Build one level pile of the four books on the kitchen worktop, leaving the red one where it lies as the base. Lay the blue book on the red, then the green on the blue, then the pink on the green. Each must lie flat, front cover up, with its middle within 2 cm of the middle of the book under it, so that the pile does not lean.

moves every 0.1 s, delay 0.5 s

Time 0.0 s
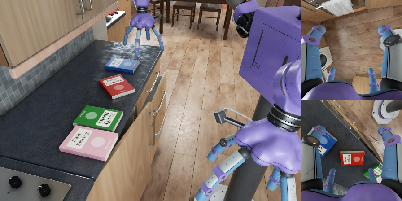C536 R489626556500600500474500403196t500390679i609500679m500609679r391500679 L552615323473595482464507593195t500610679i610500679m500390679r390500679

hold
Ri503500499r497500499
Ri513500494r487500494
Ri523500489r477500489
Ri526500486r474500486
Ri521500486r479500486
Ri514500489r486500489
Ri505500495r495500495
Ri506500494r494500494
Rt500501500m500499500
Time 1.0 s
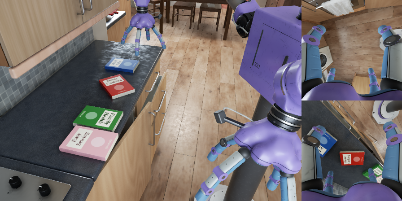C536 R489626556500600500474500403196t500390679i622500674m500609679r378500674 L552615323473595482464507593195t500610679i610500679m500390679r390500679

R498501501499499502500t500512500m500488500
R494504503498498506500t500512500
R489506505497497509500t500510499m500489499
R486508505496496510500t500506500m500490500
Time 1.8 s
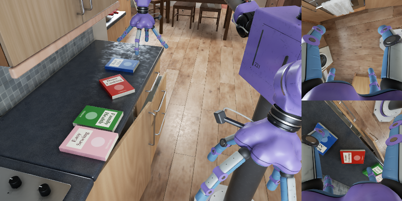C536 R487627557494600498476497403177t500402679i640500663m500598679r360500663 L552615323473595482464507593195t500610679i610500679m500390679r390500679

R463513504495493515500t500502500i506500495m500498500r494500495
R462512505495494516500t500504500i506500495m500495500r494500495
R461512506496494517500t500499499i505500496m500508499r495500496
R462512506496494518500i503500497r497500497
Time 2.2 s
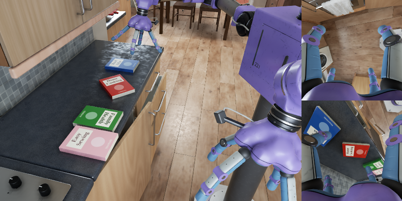C536 R478631559478597490485487402162t500409679i640500663m500590679r360500663 L552614323473595482464507593195t500610679i610500679m500390679r390500679

R463511507496494518500
R464510508496495518500
R466510508496496518500
R469509508497497519500
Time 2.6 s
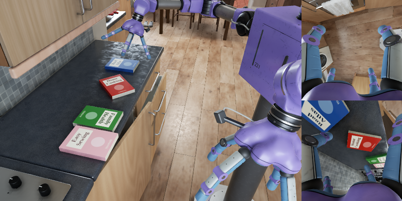C536 R462636561459589480498478403151t500412680i644500659m500582679r356500659 L552614323473595482464507593195t500610679i610500679m500390679r390500679

R474508509498498520500
R478507510498499520500
R483505511498500519500
R487504511498501519500
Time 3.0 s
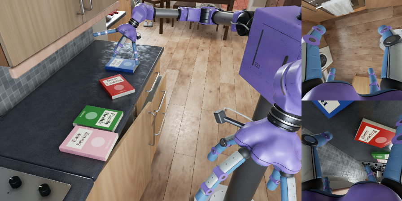C536 R448640563443577472512474404157t500411679i646500658m500588679r354500658 L552615323473595482464507593195t500610679i610500679m500390679r390500679

R490503511499503519500
R493502511499505517500
R496501510500507515500
R498500509501508512500
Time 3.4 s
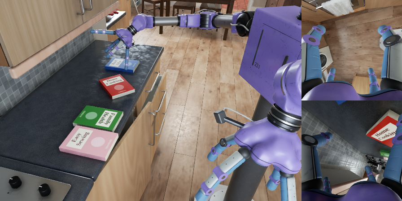C536 R435642566424555466524476406157t500411679i646500657m500588679r354500657 L552615323473595482464507593195t500610679i610500679m500390679r390500679

R499500508501508510500
R500499508502509508500
R500499508502510506500
R500499506502508503500
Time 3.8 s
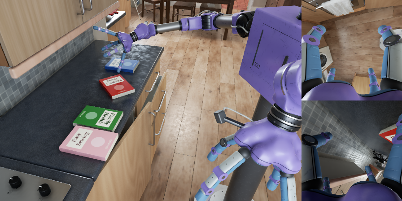C536 R431643571411533469525480405157t500411679i646500657m500588679r354500657 L552614323473595482464507593195t500610679i610500679m500390679r390500679

R500501505501507500500
R500501504501507499500
R500500504502507497500
R499500505502507496500
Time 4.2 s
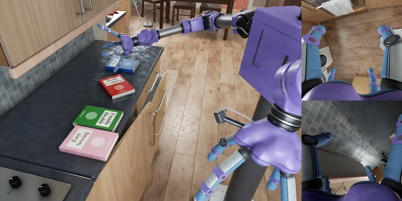C536 R430642575404521482515486402157t500411679i646500657m500588679r354500657 L552615323473595482464507593195t500610679i610500679m500390679r390500679

R499501506501507494500
R501503507501507492500
R502503507502507490500
R503504508501507487500
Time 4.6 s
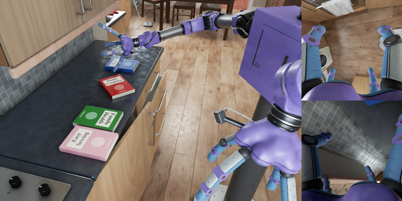C536 R430642578402521493505488401157t500411679i646500657m500588679r354500657 L552615323473595482464507593195t500610679i610500679m500390679r390500679

R505505510500507485500
R508507511500506484500
R510508511500505484500
R512509512499504483500
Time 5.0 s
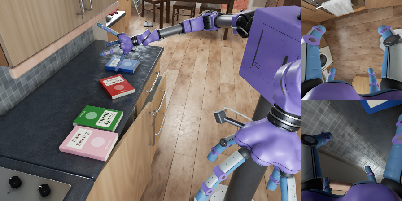C536 R430643581405530503494491401157t500411679i646500657m500588679r354500657 L552615323473595482464507593195t500610679i610500679m500390679r390500679

R513510512499503483500
R514511512499502483500
R515512512498502483500
R516513513498502484500i501498499
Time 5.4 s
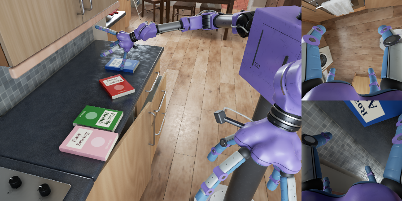C536 R433646585413547511484494402157t500411679i646500657m500588679r354500657 L552615323473595482464507593195t500610679i610500679m500390679r390500679

R516513512498501485500
R515512512498501486500
R514512511498500486500
R513511509498500488500i500501500
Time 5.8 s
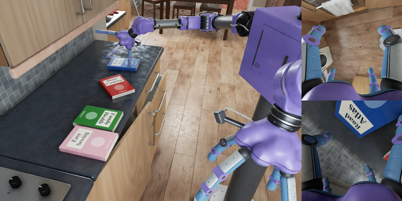C536 R439651590429569514477497403157t500411679i646501658m500588679r354500657 L552615323473595482464507593195t500610679i610500679m500390679r390500679

R512510507499500489500
R510508507499501491500
R507507506499501494500
R504504503499501496500
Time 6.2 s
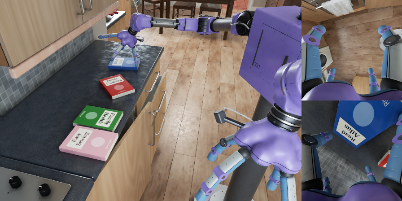C536 R447657596446583512475498403157t500411679i646499657m500588679r354500657 L552615323473595482464507593195t500610679i610500679m500390679r390500679

R502502501500500498500
hold
hold
R500501502500499498500
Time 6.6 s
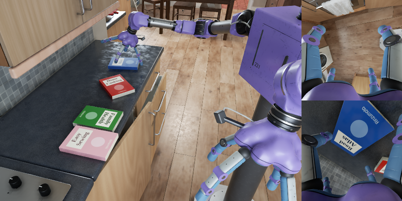C536 R452661599459590510475500403157t500411679i646500657m500588679r354500657 L552615323473595482464507593195t500610679i610500679m500390679r390500679

R500504504500498496500
R500507505499496494500
R501508507498495492500
R501509507498495491500
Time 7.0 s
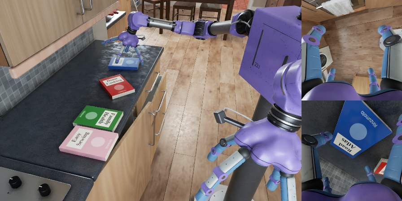C536 R453662599461591510475500403157t500411679i646500657m500588679r354500657 L552614323473595482464507593195t500610679i610500679m500390679r390500679

R501510507499495491500
R502510507500494490500
R502510507499495490500
R501512506499496492500
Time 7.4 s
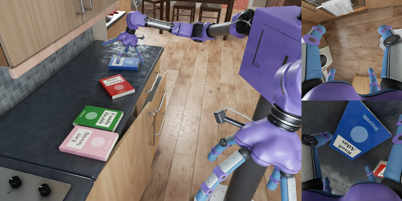C536 R453664601467594507480500402157t500411679i646500657m500588679r354500657 L552614323473595482464507593195t500610679i610500679m500390679r390500679

R501515505500497494500
R501516503501498497500
R500515501
R500513500
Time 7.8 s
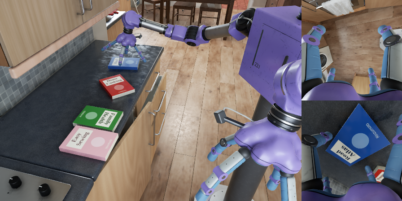C536 R454669604480598502488500401157t500411679i646500657m500588679r354500657 L552614323473595482464507593195t500610679i610500679m500390679r390500679

R500511500
R500506500500500500500
hold
hold
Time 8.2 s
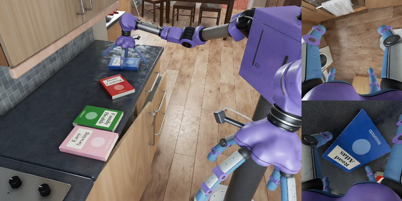C536 R455675605487599501492500400157t500411679i646500657m500588679r354500657 L552615323473595482464507593195t500610679i610500679m500390679r390500679

R500500500t500506500m500494500
R500499500t500512500m500488500
Rm500488500
R500499500t500507500m500487500
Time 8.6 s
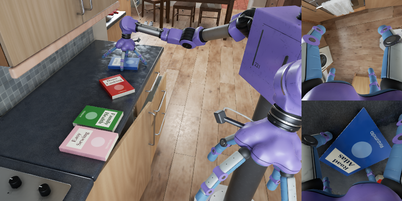C536 R455678605487599501492500400157t500411679i646500657m500588679r354500657 L552615323473595482464507593195t500610679i610500679m500390679r390500679

Rt500493500m500499500
Rt500507500i496500504m500481499r504500503
Rt500523498i493500506m500462494r507500506
Rt500535495i493500506m500449487r508500506
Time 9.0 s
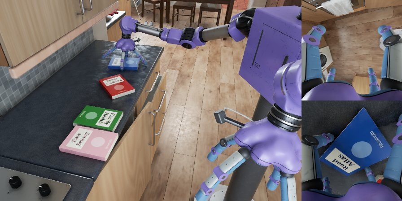C536 R455678605487599501492500400141t500420679i646500657m500580679r354500657 L552615323473595482464507593195t500610679i610500679m500390679r390500679

Ri492500506r508500506
Rt500540493i492500506m500446484r508500506
Ri492500506r508500505
Rt500539493i492500506r508500505
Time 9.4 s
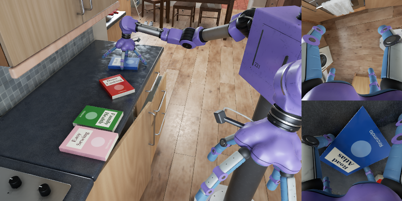C536 R455678605487599501492500400135t500420679i645500659m500574679r356500659 L552615323473595482464507593195t500610679i610500679m500390679r390500679

Ri492500505r508500505
Ri492500505r508500505
Ri492500505r508500505
R498500500i492500505r509500504
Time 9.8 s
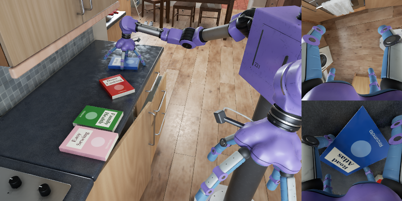C536 R455678605487599501492500400133t500421679i637500665m500573679r365500666 L552615323473595482464507593195t500610679i610500679m500390679r390500679

hold
Ri492500505r505500502
hold
Ri492500505
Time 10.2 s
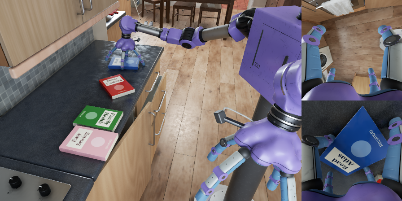C536 R455678605488599501492500400133t500421679i633500668m500573679r376500673 L552615323473595482464507593195t500610679i610500679m500390679r390500679

hold
R499499499
R499495497i492500505
R499488493
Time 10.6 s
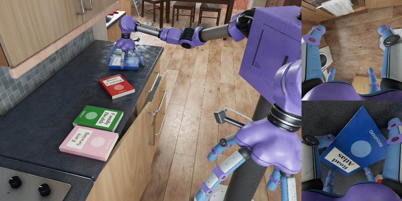C536 R455678605489599501492500400133t500421679i631500669m500573679r384500676 L552615323473595482464507593195t500610679i610500679m500390679r390500679

R499479488i494500503
R498475483
R498476479i497500501
R499483479i496500502
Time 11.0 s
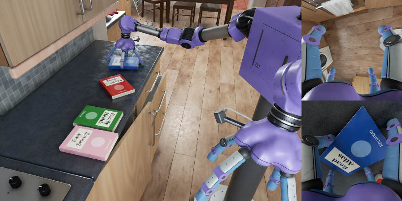C536 R455677605489599501492500400133t500421679i628500671m500573679r385500677 L552614323473595482464507593195t500610679i610500679m500390679r390500679

R499491484
R499497490i496500501
hold
hold
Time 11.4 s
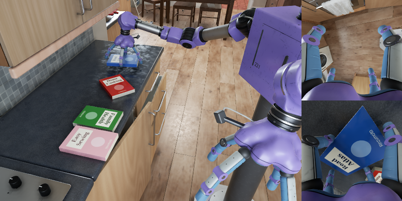C536 R454669599487599502492501400133t500421679i621500675m500573679r385500677 L552614323473595482464507593195t500610679i610500679m500390679r390500679

hold
hold
hold
hold
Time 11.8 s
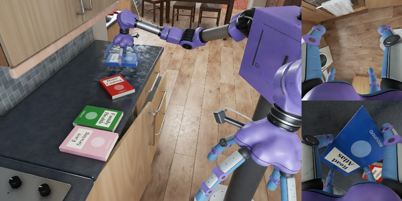C536 R453666593487599501492500400133t500421679i617500677m500573679r385500677 L552615323473595482464507593195t500610679i610500679m500390679r390500679

R501499500
hold
hold
hold
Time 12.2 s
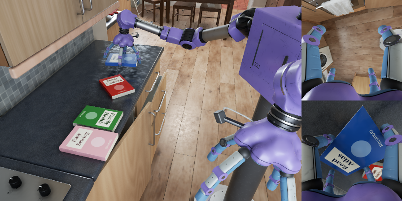C536 R453666593487599501492500400133t500421679i615500677m500573679r385500677 L552615323473595482464507593195t500610679i610500679m500390679r390500679

R500499496500502500500
R500499490500504500500
R499499481500508500500
R498500473500512500500
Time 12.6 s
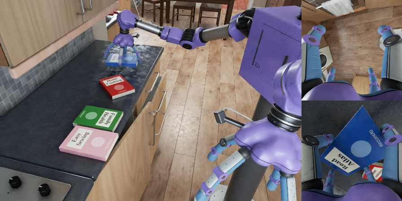C536 R454666593487599501492500400133t500421679i615500677m500573679r385500677 L552615323473595482464507593195t500610679i610500679m500390679r390500679

R497500466500515500500
R497500462500517500500
R497500461500517500500
R497500461499517499500
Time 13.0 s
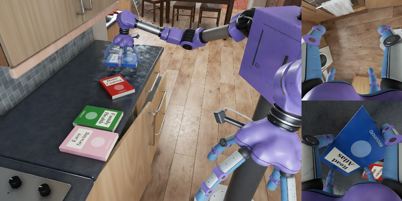C536 R454666590487599502488500401133t500421679i615500677m500573679r385500677 L552614323473595482464507593195t500610679i610500679m500390679r390500679

R496499461499517499500
R496499461500517500500
R497500461500516500500
R497500461500516500500
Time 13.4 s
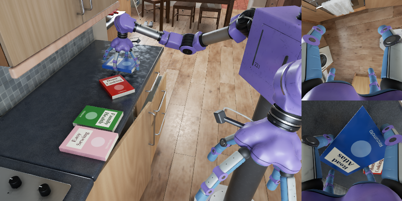C536 R452666576487599505465500406133t500421679i615500677m500573679r385500677 L552615323473595482463507593195t500610679i610500679m500390679r390500679

R496500461500517500500
R497500461499517499500
R497500463499516499500
R497501465500515500500
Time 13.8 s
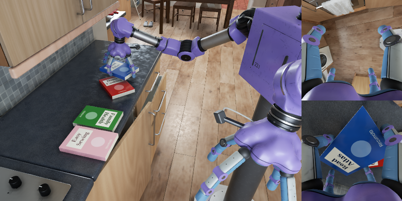C536 R451666559489599508443500418133t500421679i615500677m500573679r385500677 L552615323473595482463507593195t500610679i610500679m500390679r390500679

R498506473500512500500
R499511482500508500500
R499513492
R500511497
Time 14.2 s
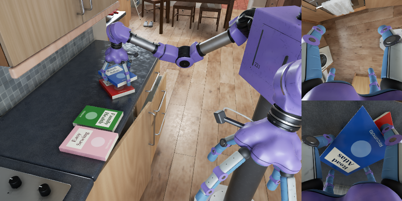C536 R450666543492599510424500435133t500421679i615500677m500573679r385500677 L552615323473595482463507593195t500610679i610500679m500390679r390500679

R500506500
hold
hold
hold
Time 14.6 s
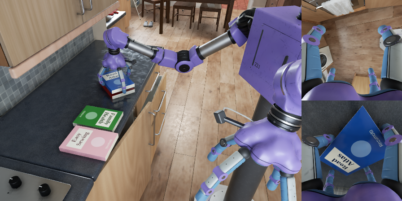C536 R449670532493599511415500448133t500421679i615500677m500573679r385500677 L552615323473595482464507593195t500610679i610500679m500390679r390500679

R500500500t500520498m500471495
Rt500499500m500500501
Rt500498500m500502500
Rt500497500m500504500
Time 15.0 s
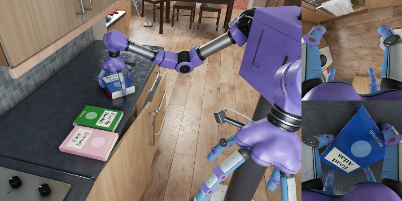C536 R449673532493599511415500448133t500421679i615500677m500573679r385500677 L552615323473595482464507593195t500610679i610500679m500390679r390500679

Rt500492500i509500496m500512499r491500496
Rt500489500i516500492m500514500r481500490
Rt500493500i521500488m500509500r480500488
Rt500501500i519500487r482500488
